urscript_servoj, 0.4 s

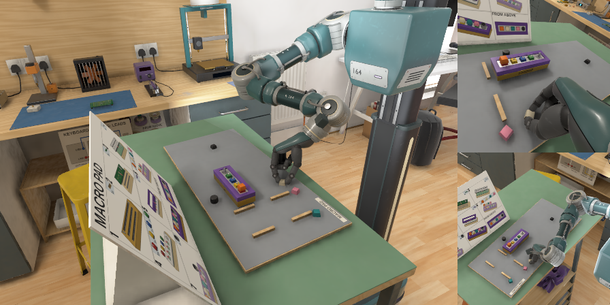R joints 69 12 -100 117 29 -113 157, 435 74 26, 30 26 -92, 67 -74 0, 2, tips 15 36 124, 16 61 125, 7 44 71, -10 40 63, -21 39 57. Torso joints 707. Base. Camera 846 636 501, -36 -80 -49, -90 44 -6
servoj([1.1990, 0.2156, -1.7400, 2.0472, 0.5083, -1.9640, 2.7333])
rq_move(251)
set_thumb([0.015, 0.036, 0.124])
set_index([0.016, 0.061, 0.125])
set_middle([0.007, 0.044, 0.071])
set_ring([-0.010, 0.040, 0.063])
set_little([-0.021, 0.039, 0.057])
set_torso([0.707])
set_base([0.000, 0.000, 0.0000])

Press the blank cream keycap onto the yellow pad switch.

servoj([1.2012, 0.2163, -1.7361, 2.0495, 0.5114, -1.9663, 2.7312])
rq_move(255)
set_thumb([0.016, 0.045, 0.121])
set_index([0.017, 0.051, 0.122])
set_middle([0.007, 0.044, 0.065])
set_ring([-0.010, 0.040, 0.058])
set_little([-0.021, 0.040, 0.053])
set_base([0.000, 0.000, 0.0001])
